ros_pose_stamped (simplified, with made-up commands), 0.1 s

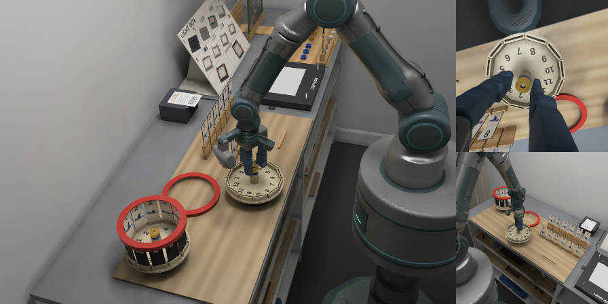R 484 -99 116, 0 -1 -100, 75 66 -1, 36. Base. Camera 455 1032 1175, 6 -75 -65, -100 -2 -7
pose: {position: {x: 0.4836, y: -0.0989, z: 0.1164}, orientation: {x: 0.412, y: 0.911, z: -0.004, w: 0.001}}
gripper: {position: 0.0357}
base: {forward: 0.0000, left: 0.0000, turn_left: 0.000}

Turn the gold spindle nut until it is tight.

pose: {position: {x: 0.4771, y: -0.0939, z: 0.1162}, orientation: {x: 0.167, y: 0.986, z: -0.003, w: 0.001}}
base: {forward: 0.0000, left: -0.0001, turn_left: 0.000}
